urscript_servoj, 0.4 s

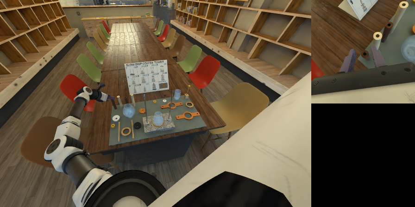R joints -34 73 80 57 80 56 48, 972 -75 872, 36 -60 -72, -86 -51 -1, 40. Torso joints 671. Base. Head -32 46. Camera 238 -42 1463, 59 -37 -72, -53 -85 0
servoj([-0.5850, 1.2697, 1.3882, 0.9943, 1.3878, 0.9705, 0.8295])
rq_move(163)
set_torso([0.671])
set_base([0.000, 0.000, 0.0000])
set_head([-0.5572, 0.8056])

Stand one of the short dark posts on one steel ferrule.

servoj([-0.5616, 1.2155, 1.3941, 0.9324, 1.3879, 0.9363, 0.8984])
